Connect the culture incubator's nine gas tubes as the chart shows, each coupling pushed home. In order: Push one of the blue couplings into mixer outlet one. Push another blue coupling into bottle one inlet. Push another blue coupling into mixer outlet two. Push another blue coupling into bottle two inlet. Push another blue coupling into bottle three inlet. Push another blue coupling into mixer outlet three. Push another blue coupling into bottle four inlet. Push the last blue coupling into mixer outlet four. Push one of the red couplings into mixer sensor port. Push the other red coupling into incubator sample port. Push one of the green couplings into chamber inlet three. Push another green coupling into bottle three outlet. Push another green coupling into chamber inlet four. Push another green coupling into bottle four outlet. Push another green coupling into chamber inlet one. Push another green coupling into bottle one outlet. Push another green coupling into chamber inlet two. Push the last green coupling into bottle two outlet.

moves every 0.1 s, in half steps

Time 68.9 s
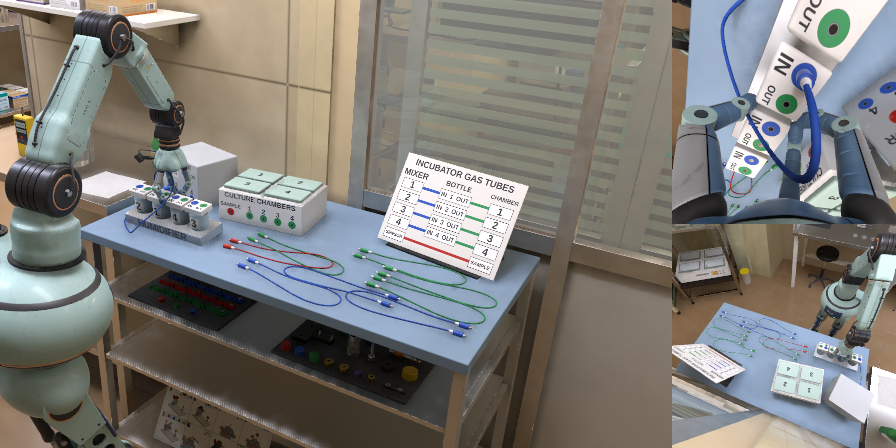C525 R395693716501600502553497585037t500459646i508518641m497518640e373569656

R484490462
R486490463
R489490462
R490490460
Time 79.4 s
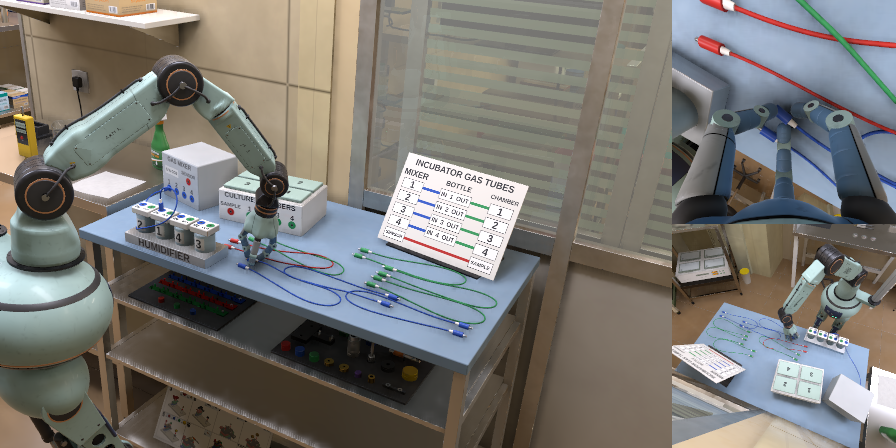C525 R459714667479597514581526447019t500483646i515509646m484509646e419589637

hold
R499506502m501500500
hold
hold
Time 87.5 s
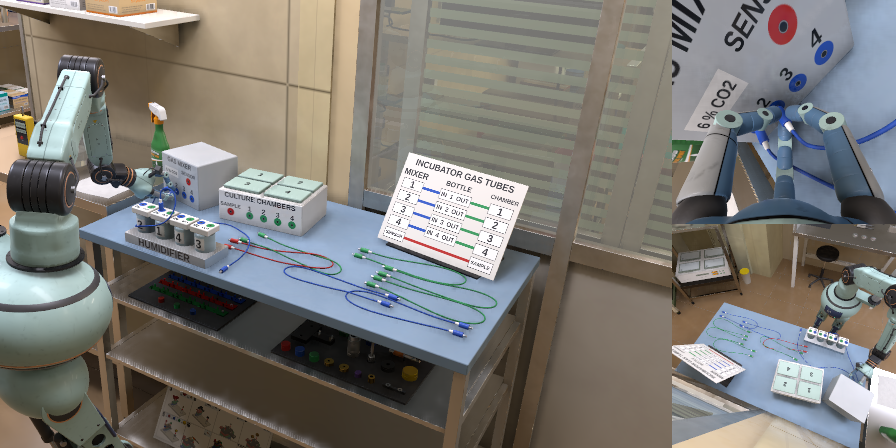C525 R384710763567550555478584451007t500488643i510505645m490508645e349602689

R517506515
R518506517
hold
hold
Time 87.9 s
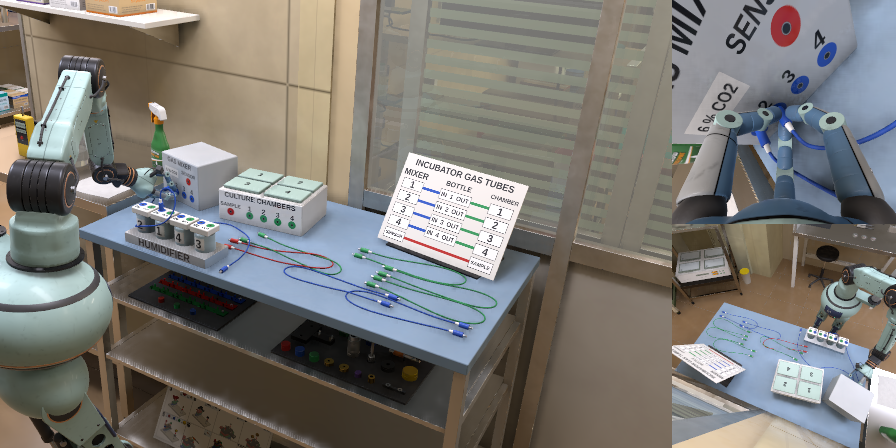C525 R385710764567550555478584451007t500489643i510505645m490508645e349603689

R508506506t500513493i477487483m523485483
R504504502t500511495i479488486m521486486
R501504498t500511495i481489487m519487487
R498502495t500510495i482490488m518488488
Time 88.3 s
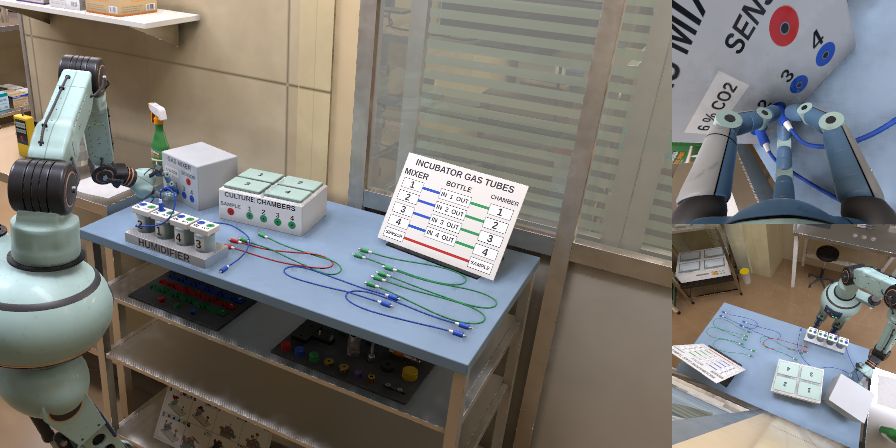C525 R384710764567550555478584451008t500487644i510504645m489506646e349602689

R498502495t500510495i483491489m518489489
Rt500510495i483492490m517490489
Ri484493490
hold
Rt500510495i484493490m516491490
R501502498t500506497i490496494m511494493
R502502501t500499500i500502499m500500498
Rt500494502i508507501m493505501
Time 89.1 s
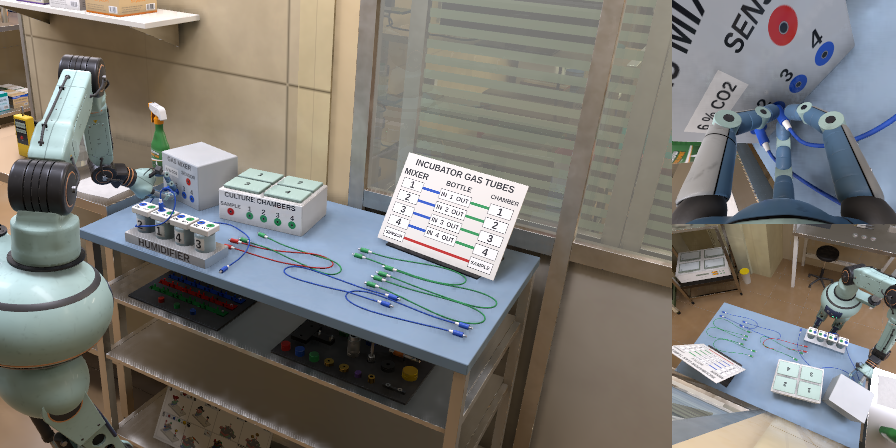C525 R384710764567550555478584451010t500485645i510504646m489506646e349602689

Rt500493502i509507501m492505501
R501502498t500493502i509507501m492506501
R499500497t500493502i504503501m493505501
R495500496m494504501
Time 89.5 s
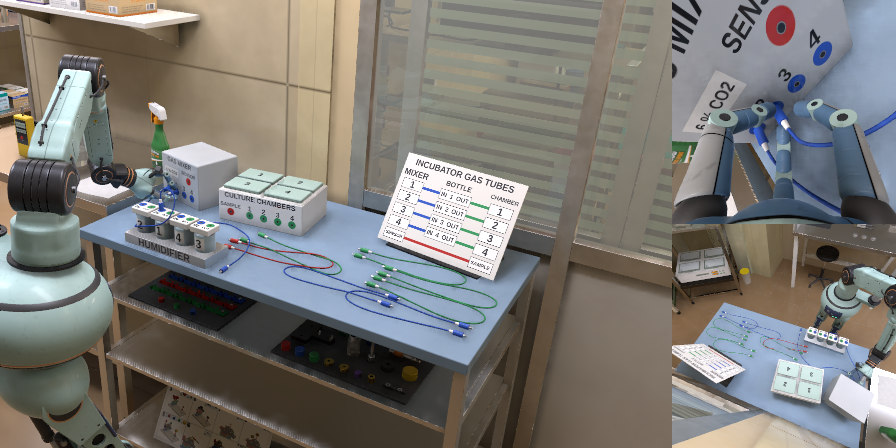C525 R384710763567550554477584451026t500480646i519511646m482510646e349602689

R492498494t500494501
R486492492t500496501i499499500m497503501
R484484491t500501500
R484476491t500503500
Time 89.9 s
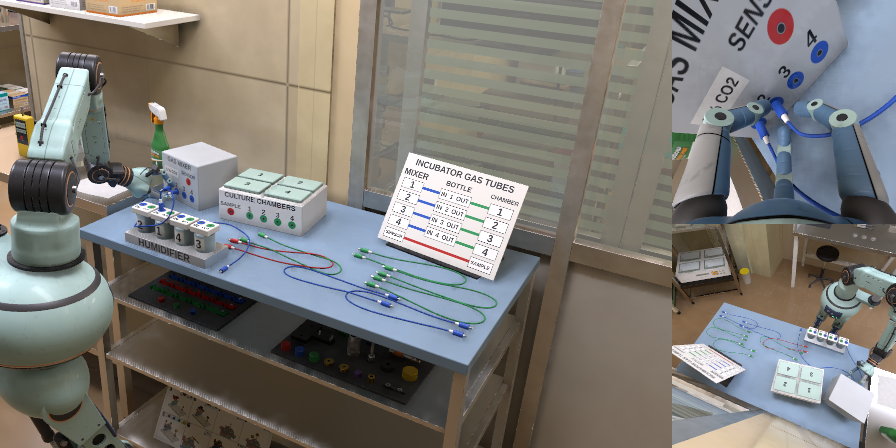C525 R382708761567550554477584451031t500475647i519511647m479513647e347600688

R484468491497500501500t500503499m500501500
R494456480494500504500m501499500
R509450462489500506500m502498500
R525440445483500508500m503497499
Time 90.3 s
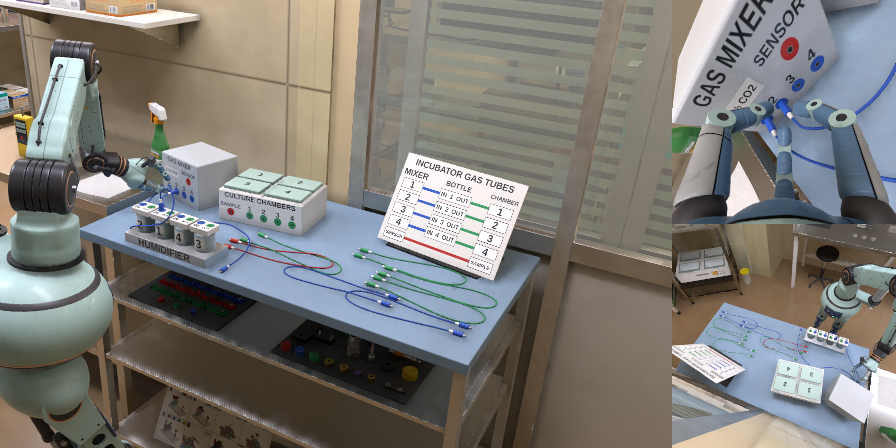C525 R381699756566554552476581447029t500478646i518511647m479513647e347590682

R540436432480500511500
R560438417477500511500
R578446408474500512500
R587458406474498512500
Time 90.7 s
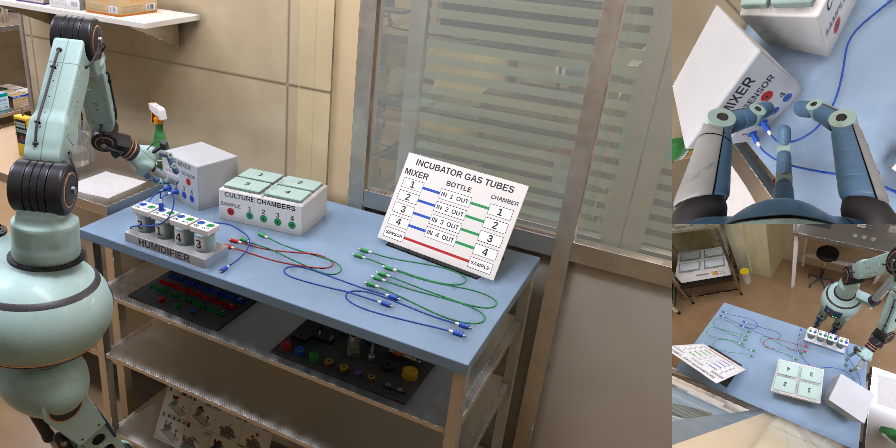C525 R392687739561567543470570435027t500478646i518511647m481511646e356572665

R592464401477498511500
R594472400478498510500
R592478401480498511500
R590484400482498510500
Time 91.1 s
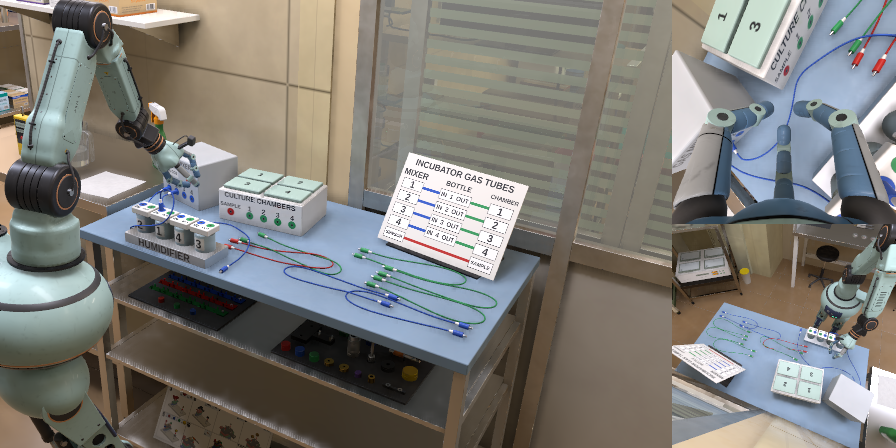C525 R412681718554577533467556424027t500478646i518511647m481511646e366562648

R589486398485498509500
R585490396486498507500
R584494393489496506500
R579498391492496507500
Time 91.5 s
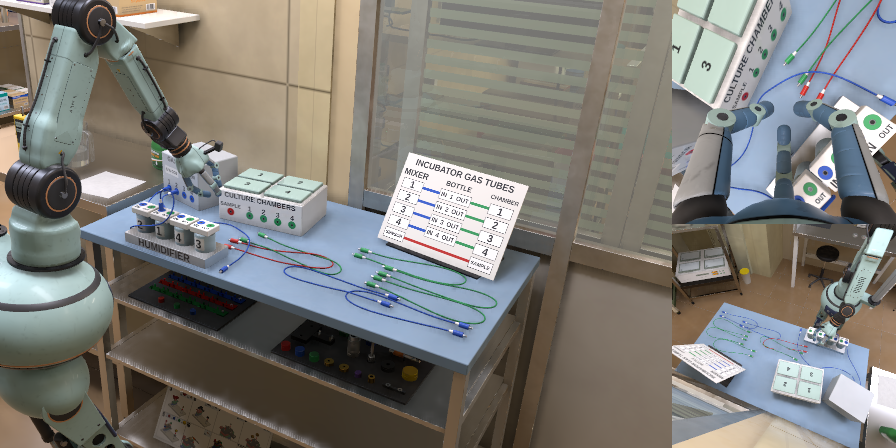C525 R431679695548583527466546418027t500478646i518511647m481511646e372558634

R571500394494496508500
R548504425
R524506458497498501500
R513506473497498501500
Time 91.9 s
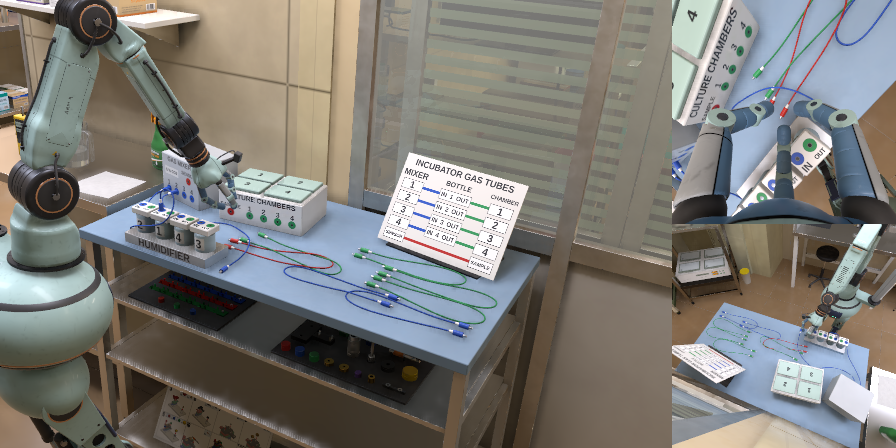C525 R442679678544586527467543416027t500478646i518511647m481511646e375556627

R512506475499500502500
R513506473500500504500
R513508473
R512508475499498502500
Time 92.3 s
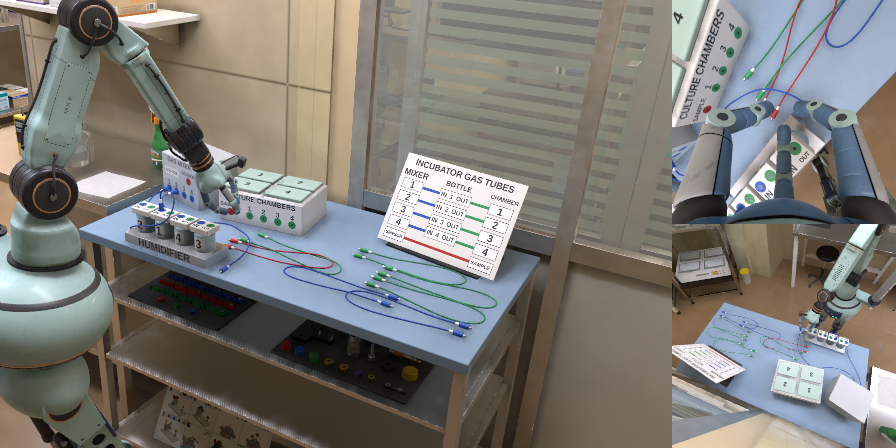C525 R445681672542587527466542416027t500478646i518511647m481511646e376556626

R514506475499498502500
R513508473500498504500t500501500i499500500
R508518464501498507500t500504499i495497498m505497498
R507526457503498508500t500503500i498499500m502499500
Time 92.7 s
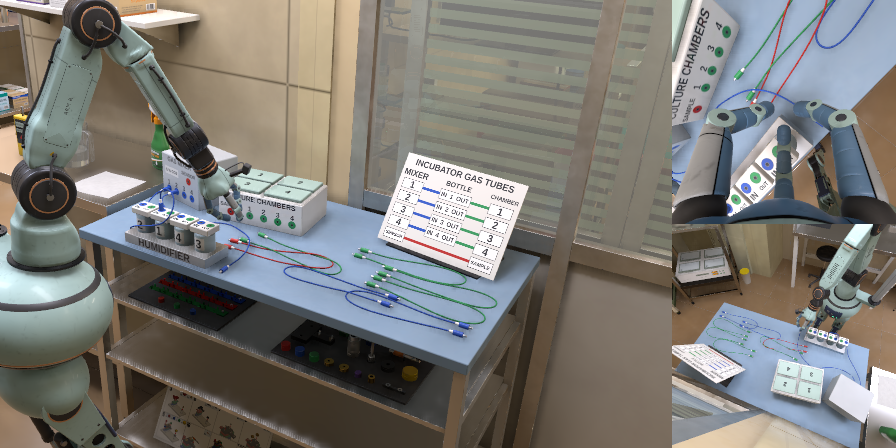C525 R447683666539588528467542415025t500479646i517510646m482510646e379557625

R507530455505498509500t500504499i494497498m505497498
R507532455505498509500t500499501i501501501m498501501
R498542457506496511500t500504498i494497497m505497498
R483564461510496516500t500499501i502501501m498501502
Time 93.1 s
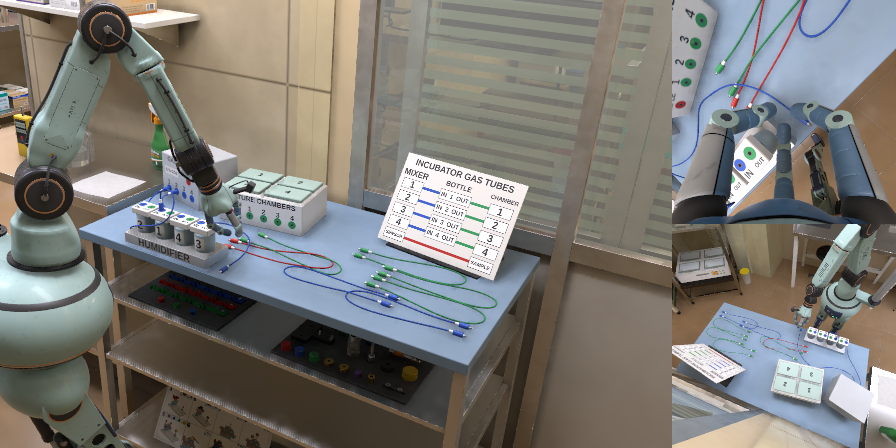C525 R448691656532589532465542416019t500482646i514509646m485509645e387560623

R472570474512496517500i502501501m499501501
R466564487511496514500
R470546497508498510500
R476532500507500508500
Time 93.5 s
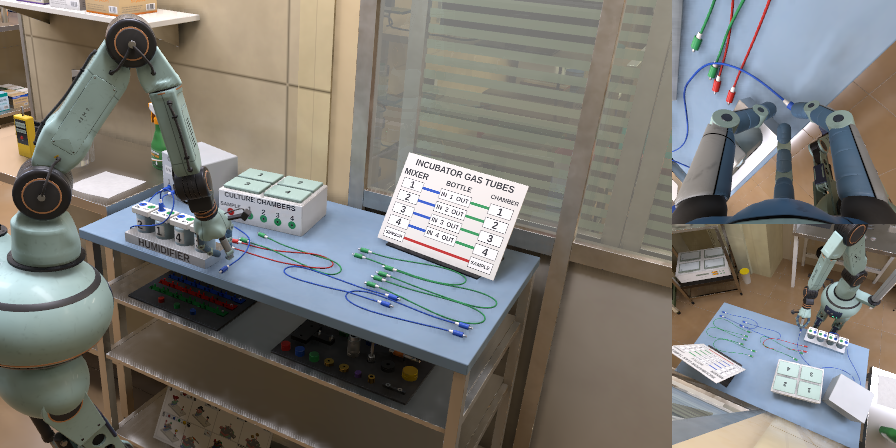C525 R441704653521589540463545419021t500481647i516509646m484510646e400566623

R487520500
R496508500
hold
hold
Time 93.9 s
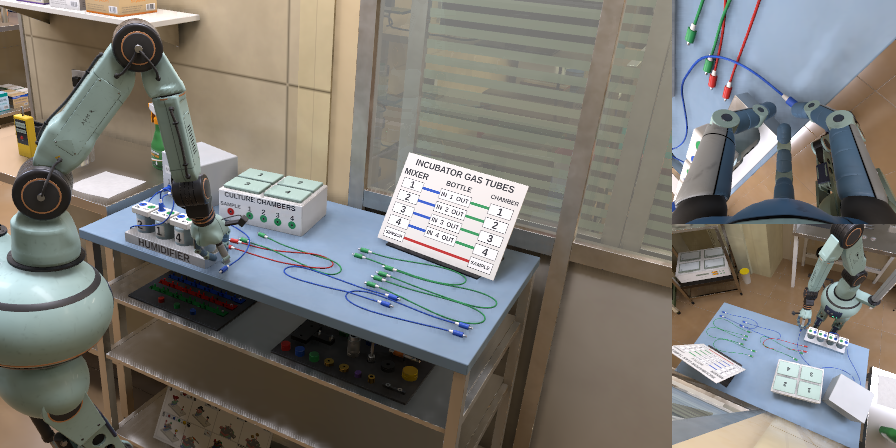C525 R439706653520589542462546420022t500481647i516509647m484510646e402568623

hold
R500504500500498500500
R500508500
R503510499
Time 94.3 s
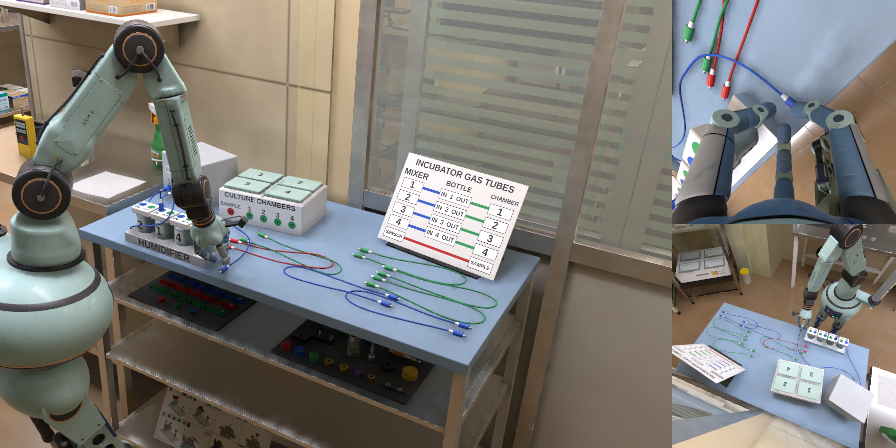C525 R439708653520589542463546420022t500481647i516509647m484510646e403569623

R503512499502498501500
R503512499
R503510497
R503510499500498500500
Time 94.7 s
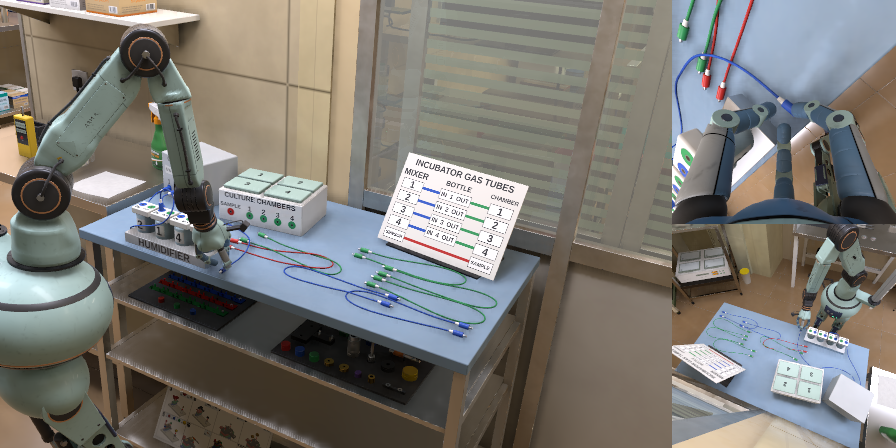C525 R440710652519588543463547419022t500481647i516509647m484510646e406571623

R503510499
R503510499
R503512499
R501512498500498500500
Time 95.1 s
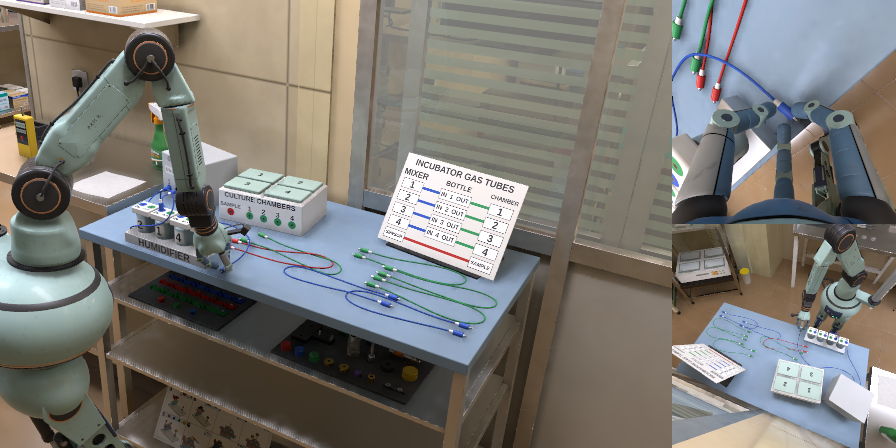C525 R441712652518588543464547419022t500481647i516509647m484510646e408573624

R500510500
R500510500
R500508500
hold
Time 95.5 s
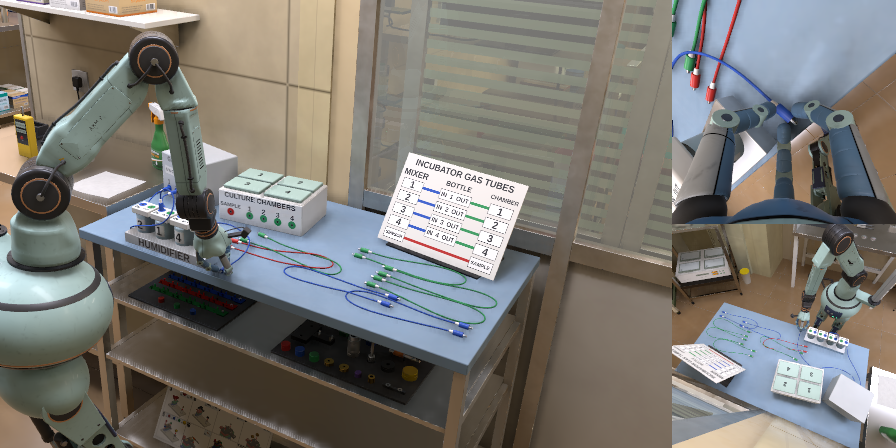C525 R441714652518588543465547419022t500481647i516509647m484510646e410574624

hold
Rt500503500i498499500m502499500
Rt500505500i496497500m504498500
Rt500506500
Rt500506500i496497500m504497500
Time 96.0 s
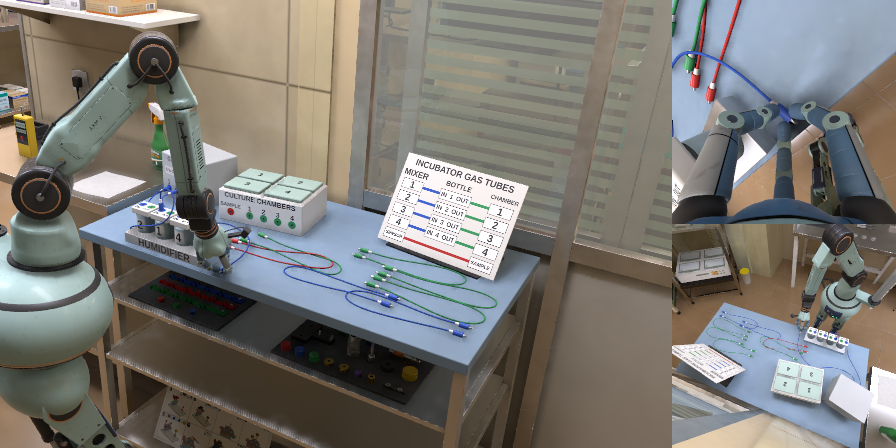C525 R441714652518588543465547419013t500486647i513507647m487508647e410574624

Rt500505500i495497500m504497500
Rt500506500i499500500m502499500
Rt500502499i498499499m502499499
Rt500505497i494497496m506497496
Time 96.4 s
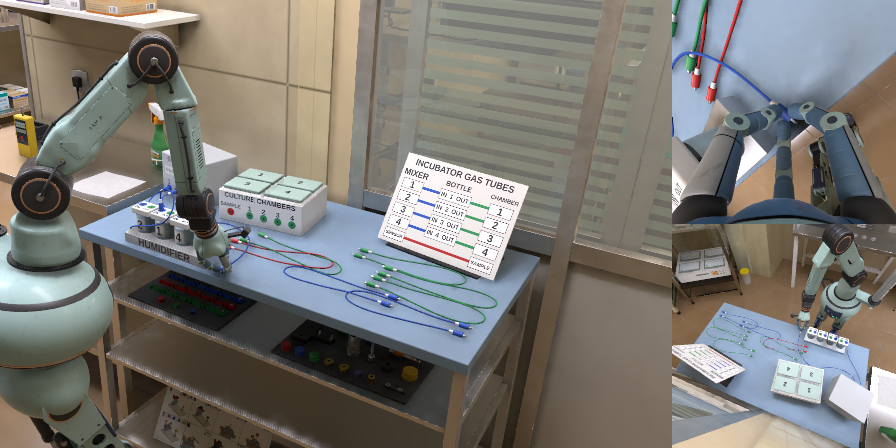C525 R441714652518588543465547419010t500489647i512507647m488507647e410574624

Rt500508495i489494494m510494494
Rt500509495i488494493m511494494
Rt500506497i492497496m507497497
Ri492497496m508497496
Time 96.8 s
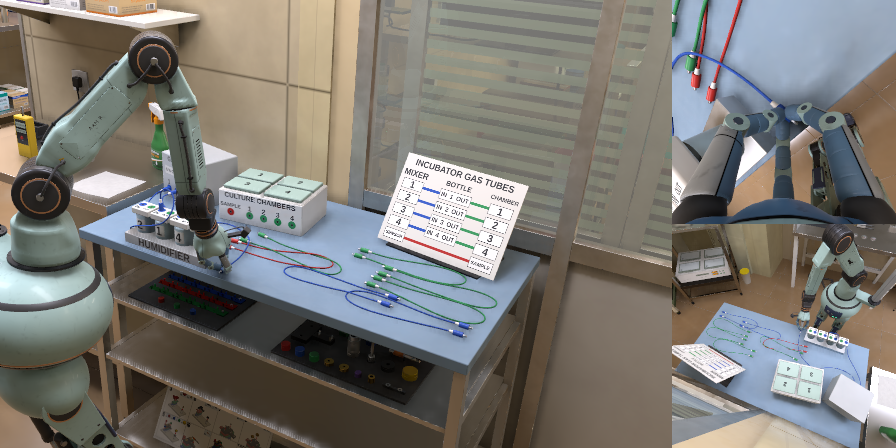C525 R441714652518588543465547419003t500493644i510504646m489505646e410574624

Rt500504498i491496495m509496495
Ri490496495m510496495
hold
hold
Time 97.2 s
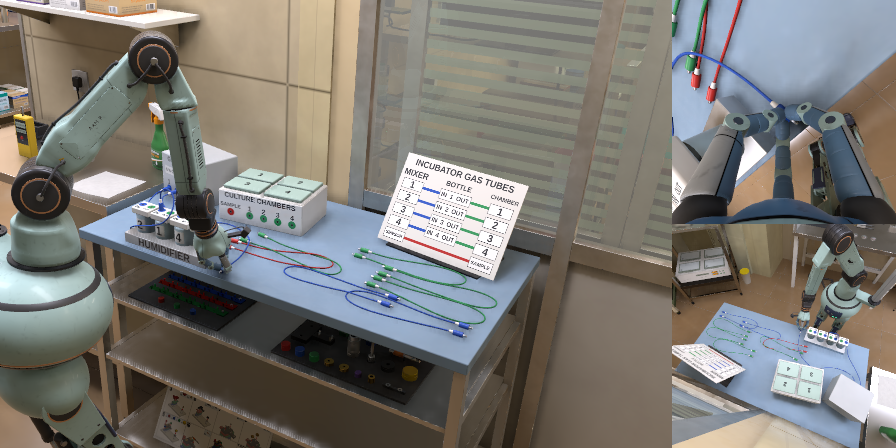C525 R441714652518588543465547419003t500494644i510504646m489504646e410574624

R510500502500496500500
R519498502500492500500
R526496501500488500500
R529496500500486500500
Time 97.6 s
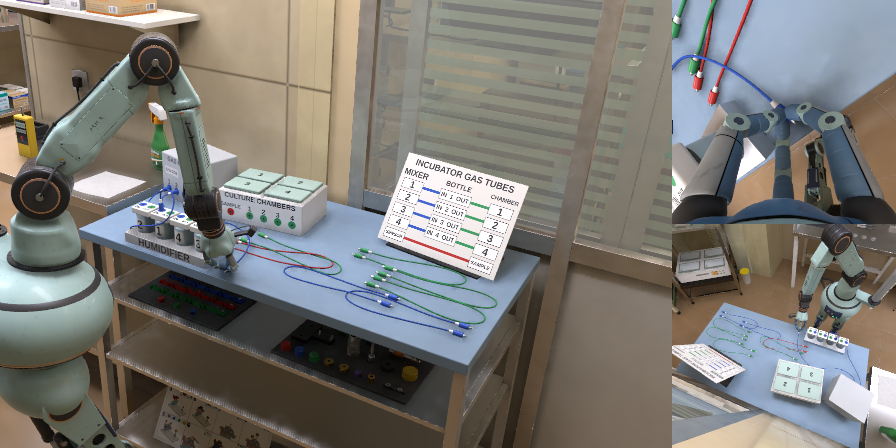C525 R445713653515588544471547417002t500494644i510504646m489504646e411575623

R531498499500486500500
R535500501500486500500
R532502502500486500500
R530502501500486500500
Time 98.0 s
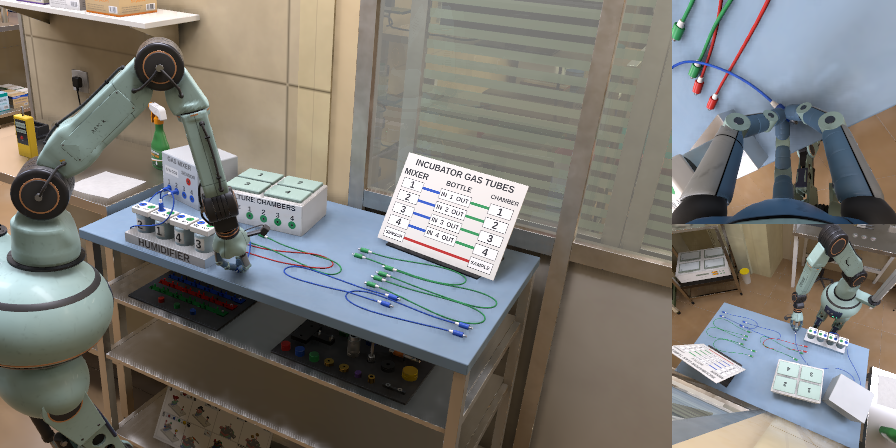C525 R451714653510588546480547414002t500494644i510504646m490504646e414577622

R529502500500488500500
R522504501500490500500
R511502501
hold
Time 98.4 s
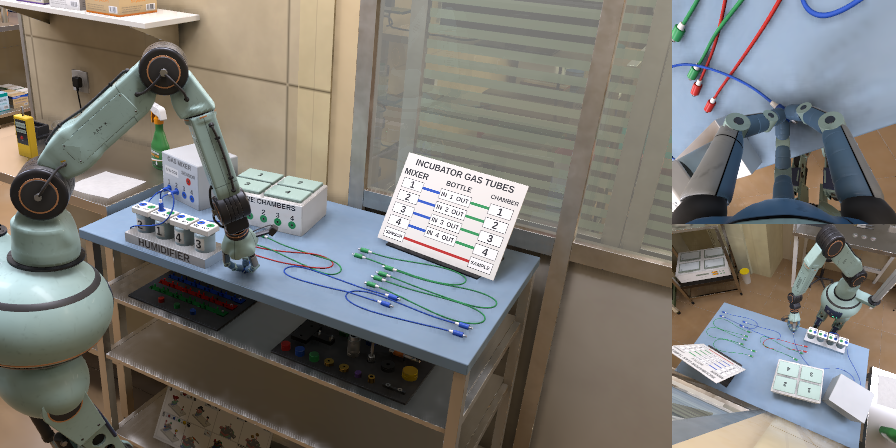C525 R455714653507588546485547413002t500494644i510504646m490504646e416579621

Rt500499500i494499497m506499497
Rt500491501i502503499m498503499
Rt500486502i508507501m493506501
Rt500487502i509507501m492507501
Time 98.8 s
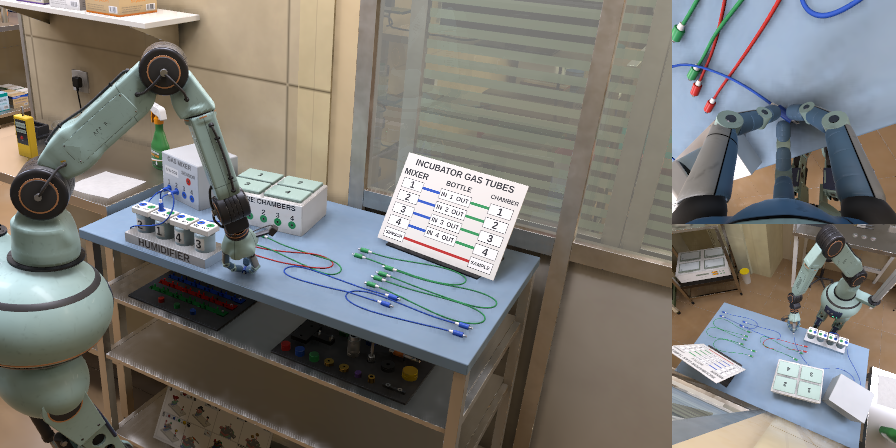C525 R455714653508588546485547413015t500484646i513507645m486507645e416579621

Ri508506502m493505502
Ri503502501m497502501
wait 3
R500498500
hold
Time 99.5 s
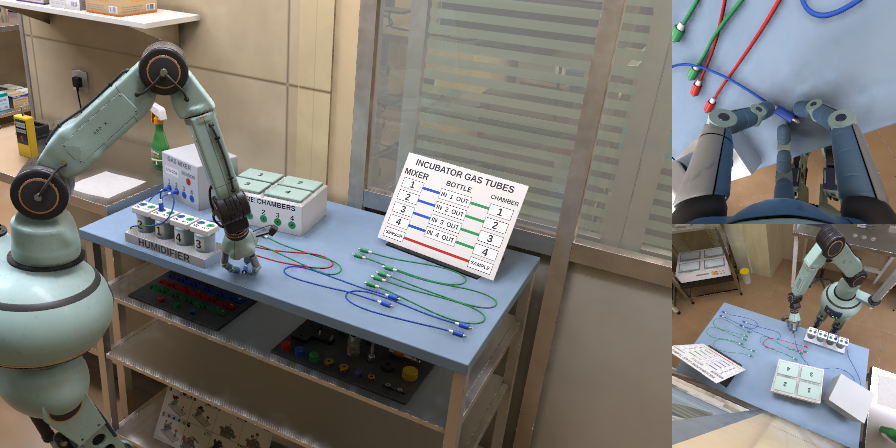C525 R455714653508588546485547413026t500479646i518510647m482511647e416579621

R500498500
R502494501
R502490501
R500484500
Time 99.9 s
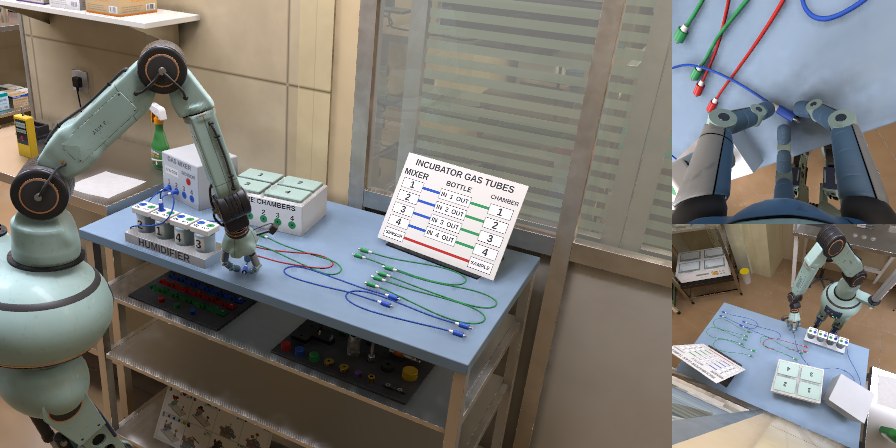C525 R455712653508588546485547413026t500479646i518510647m482511647e415578621

R498478499
R500476500
R500480500
R500488500
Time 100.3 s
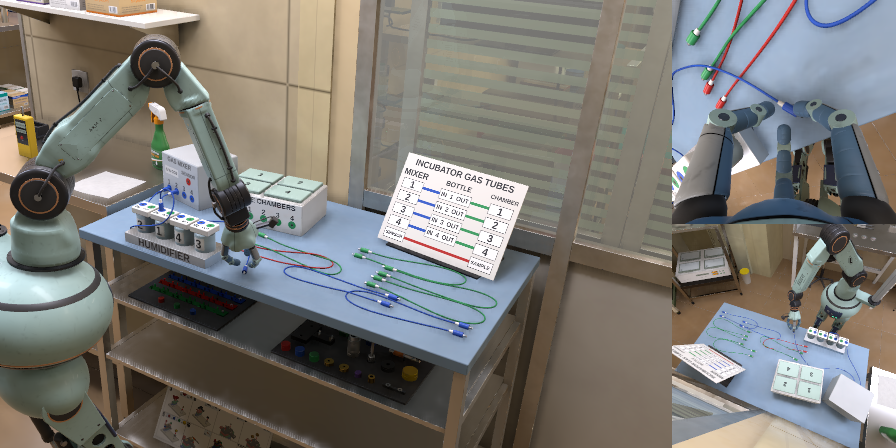C525 R455708653508588546485547413026t500479646i518510647m482511647e412575620

hold
hold
hold
R499496502501492498500
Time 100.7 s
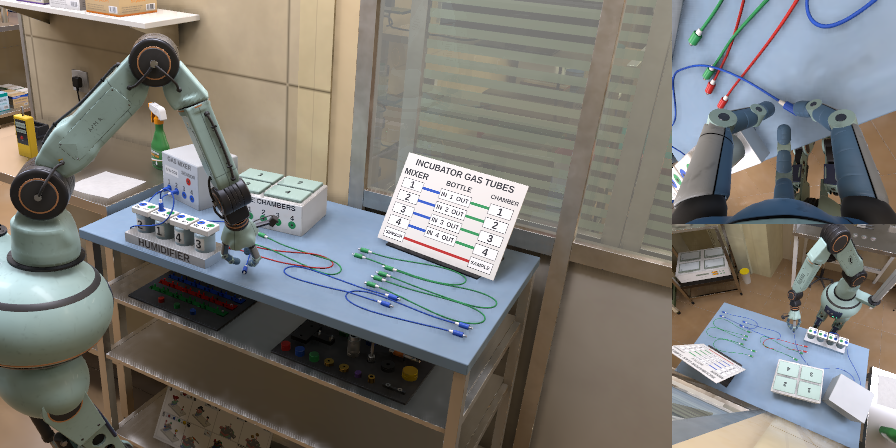C525 R455707653507588546485547413026t500479646i518510647m482511647e411575620

R499492502500482496500
R499488502498474495500
R497486503499466493500
R495482502500458491500
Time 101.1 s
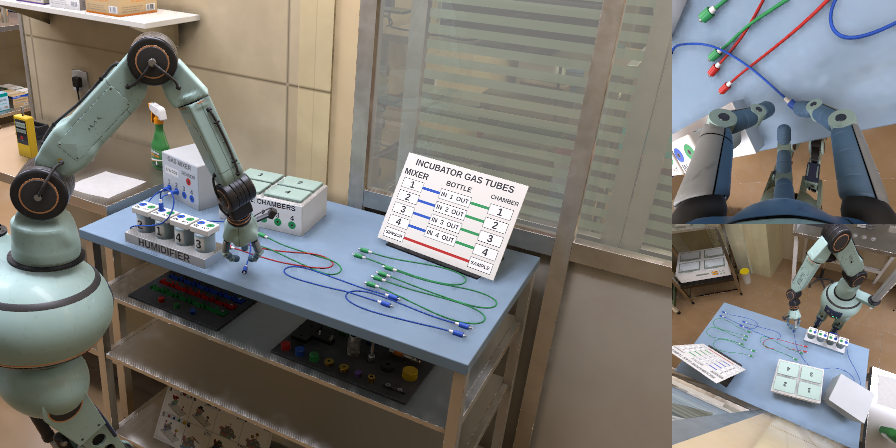C525 R454704653502589547508546412026t500479646i518510647m482511647e411574620

R497482503498452490500
R497484503498448490500
R497484505498444490500
R497486505498444490500
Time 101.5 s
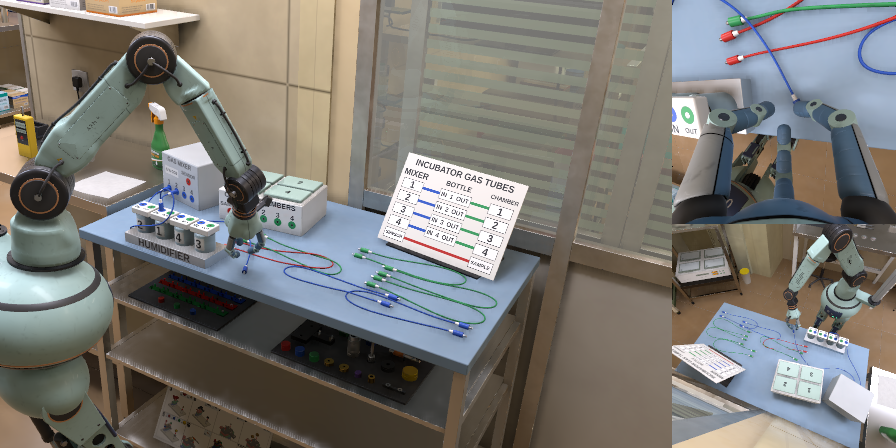C525 R453701654491590543545543421026t500479646i518510647m482511647e410573620

R499490506498446490500
R498492508497446492500
R500492509495446491500
R500492509495444491500
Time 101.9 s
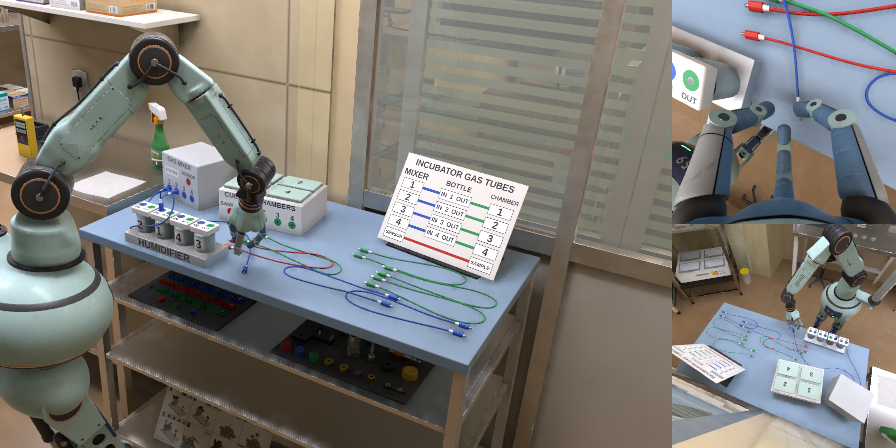C525 R453699655481592535576536446026t500479646i518510647m482511647e411575623

R500494509497444492500
R500496509497446492500
R500498509495446491500
R500498509495446491500
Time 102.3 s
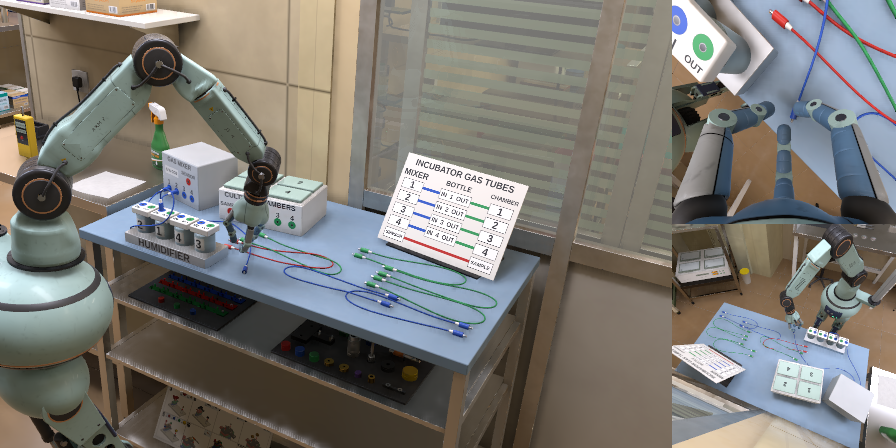C525 R453698657475594522593530480026t500479646i518510647m482511647e411576627

R499498511495444491500
R500500509495444491500
R501502507496446494500
R501502507496444494500
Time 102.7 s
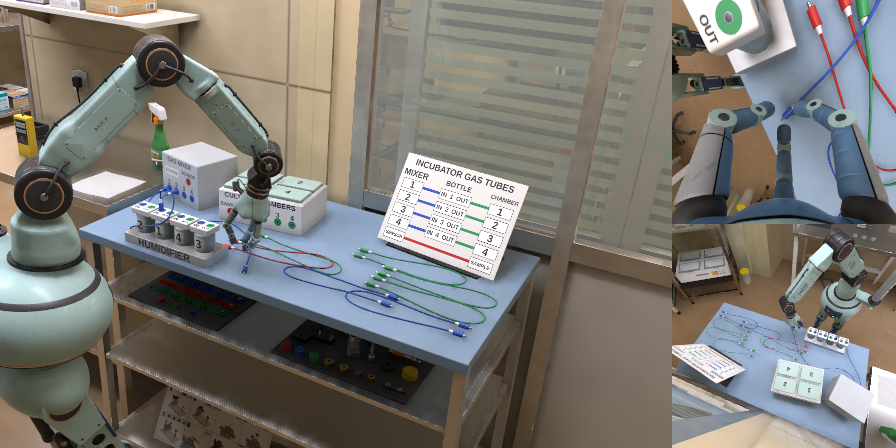C525 R453698658474596509595524520026t500479646i518510647m482511647e411577631

R501504507494446493500
R501506507494446493500
R500508504494446493500
R501510503495444496500
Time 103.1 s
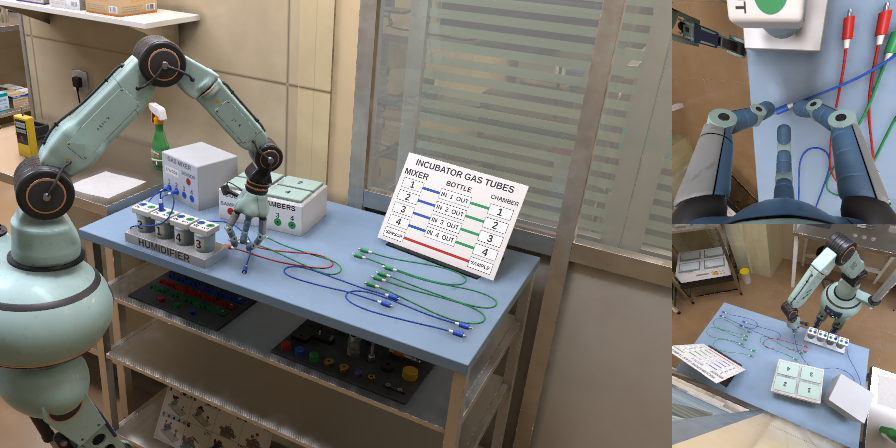C525 R453700659478597495580521556026t500479646i518510647m482511647e410579636

R501512503495444496500
R502514501495446496500
R500514500495446496500t500501500i499499500m501499500
R500516500494446495500t500503499i495497498m505497498
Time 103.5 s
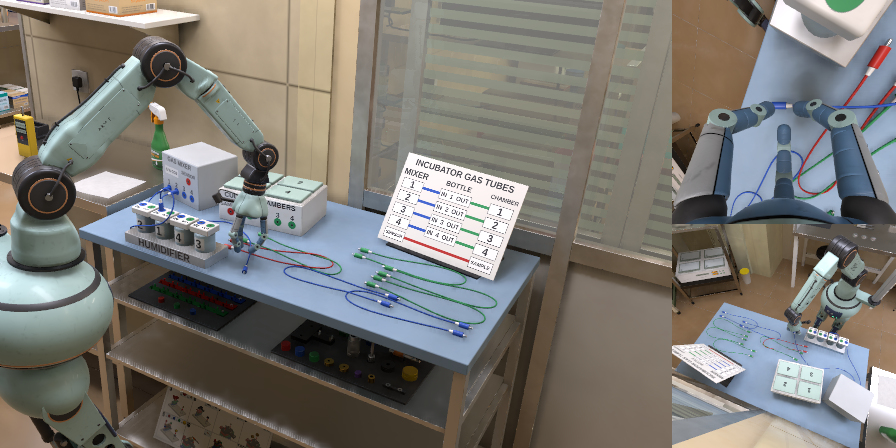C525 R454703659486598484551522583025t500480646i518510647m482510647e409580640

R500518500495448497500t500503500i497499500m503498500
R499518497495452497500t500503499i496498498m504498498
R500518500496460498500t500499501i501501501m499501501
R499514502496468498500t500500501m499500501
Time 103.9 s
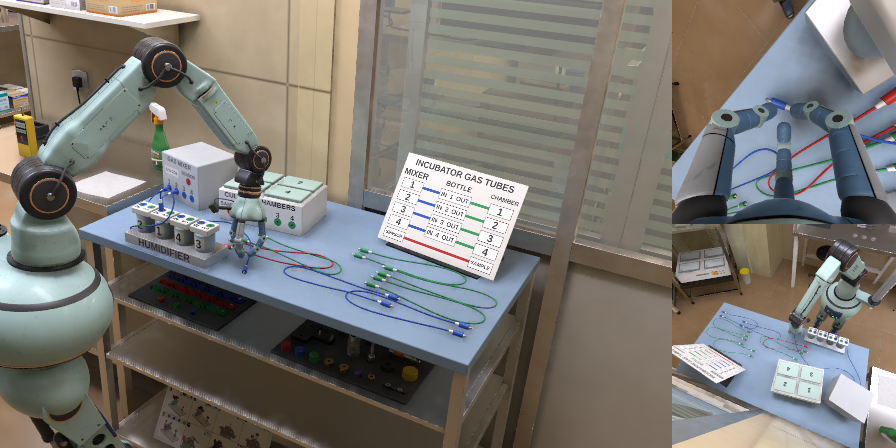C525 R454706659494597477521524595019t500482646i515509646m485509646e408581643

R498512499496474498500i501501501m499501501
R498508499498480499500
R497506501498486499500
hold
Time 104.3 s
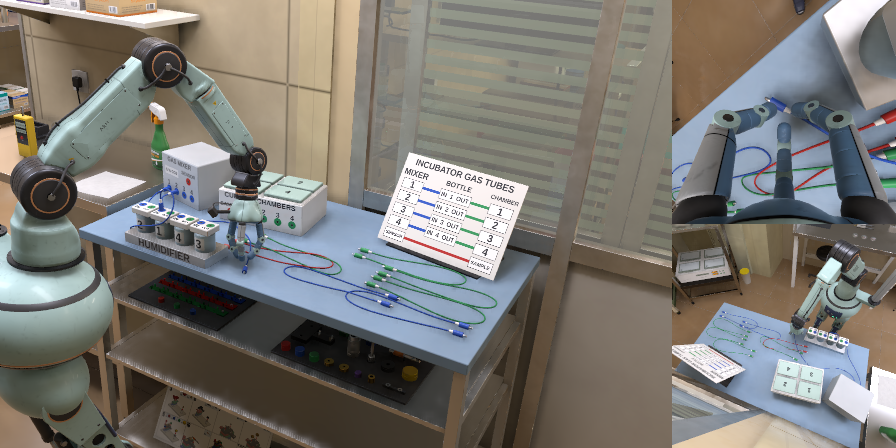C525 R454708659498597474508526596020t500482647i516509647m485509647e408581645

R500502500500498500500
hold
hold
hold
R502502496500498500500
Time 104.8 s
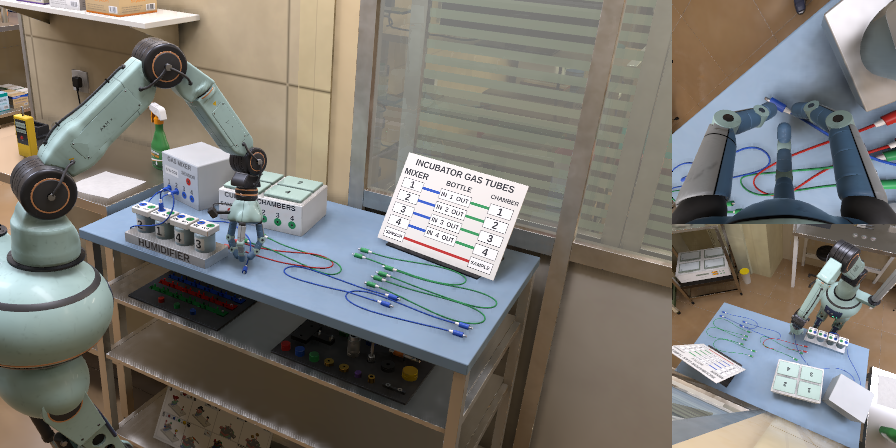C525 R454708658498597474508526596020t500482647i516509647m485509647e408582645

R503506495500496500500
R503510495500494500500
R503510495500492500500
R503510493500494500500
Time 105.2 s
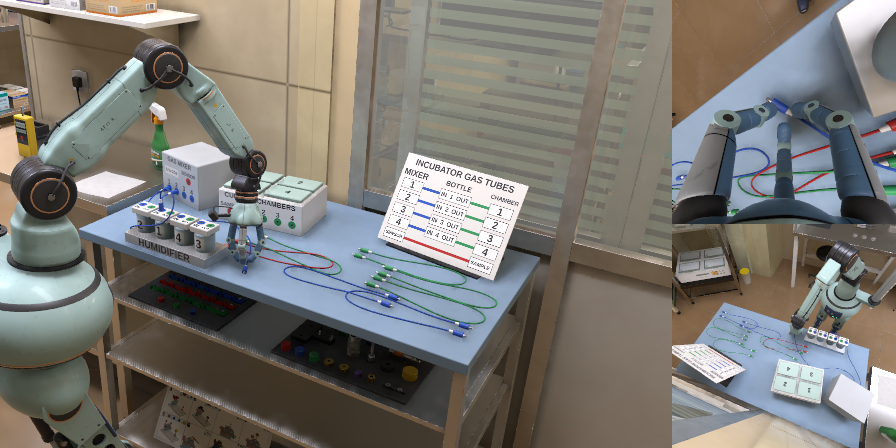C525 R454710657499597474504526597020t500482647i516509647m485509647e409582645

R503510493500494500500
R503510495500494500500
R502508496500494500500
R500508496
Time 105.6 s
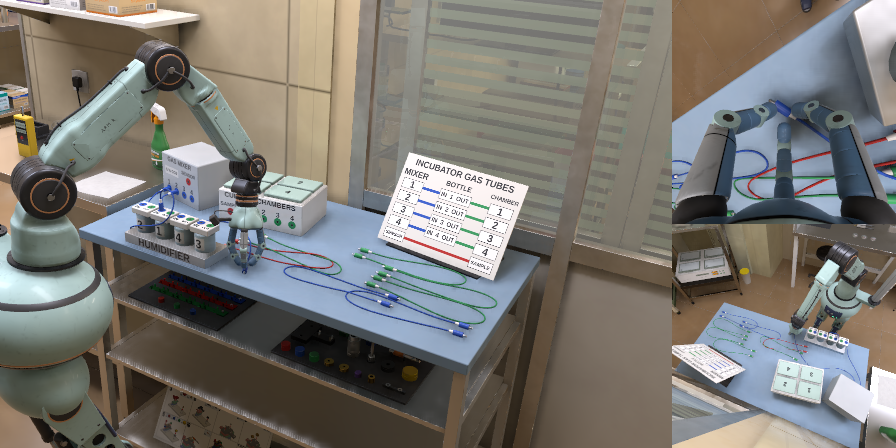C525 R455712656500597474499526597020t500482647i516509647m485509647e410583645

R499508497
R500506500
R501506503
R502506501
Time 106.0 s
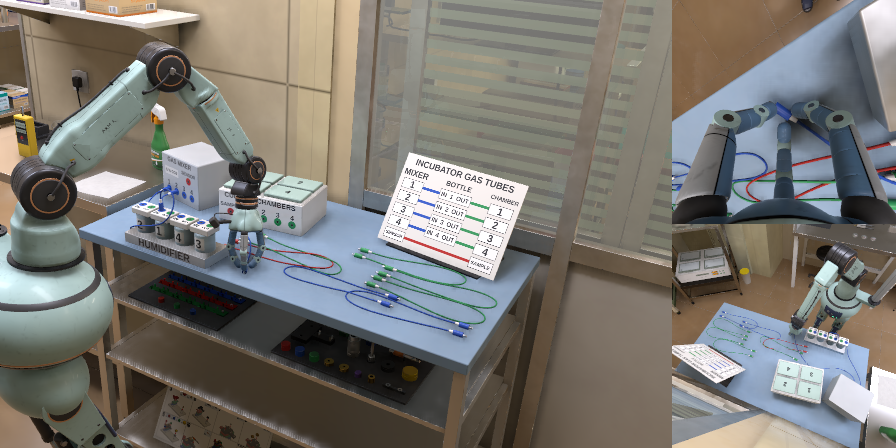C525 R455714656500597474499526597020t500482647i516509647m485509647e410584645

R500506500
R500508500
R500500500
R500498500
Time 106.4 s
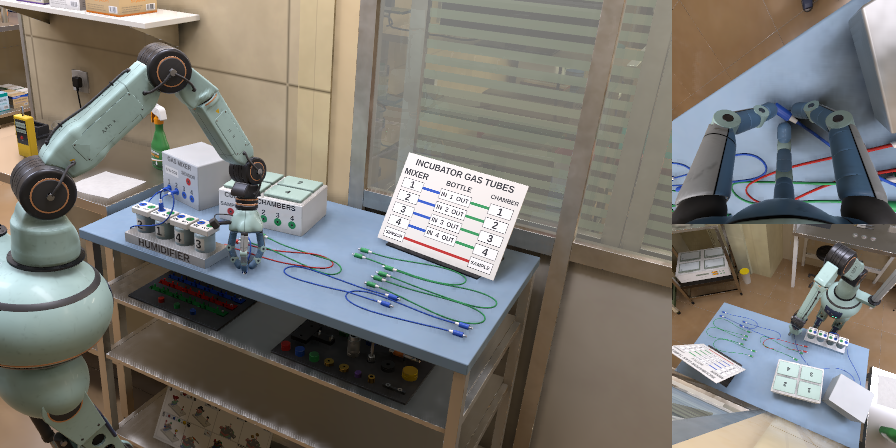C525 R455714656500597474499526597020t500482647i516509647m485509647e410584645

hold
hold
hold
Rt500499500
R500502500t500499499
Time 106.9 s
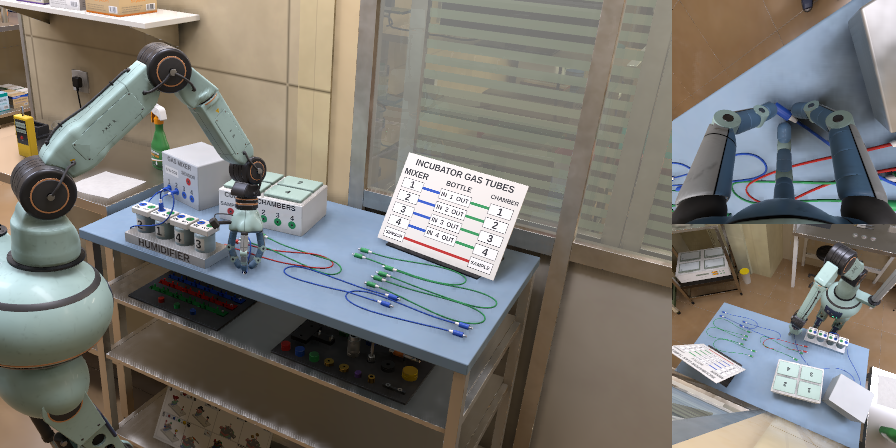C525 R455714656500597474499526597020t500482647i516509647m485509647e410584645

R500506500
R500508500
hold
Rt500500501
R499504497
R500504496
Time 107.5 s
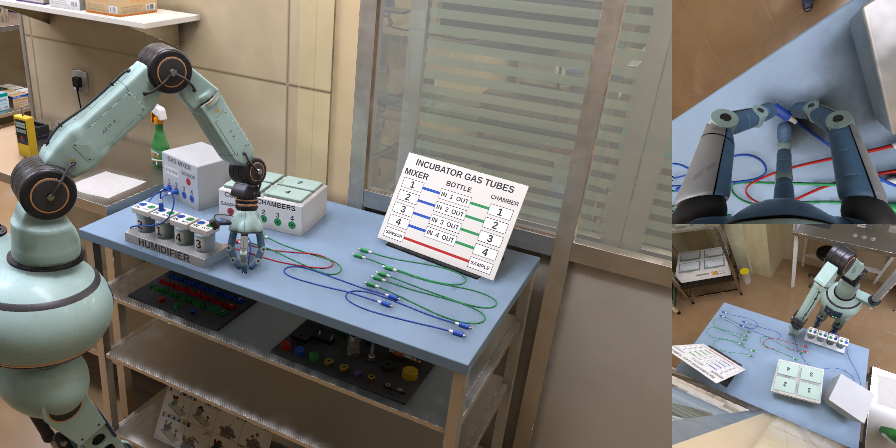C525 R455714656500597474499526597020t500482646i516509647m485509647e411585645

R501506494t500500501
R501506494
Rt500499502
hold
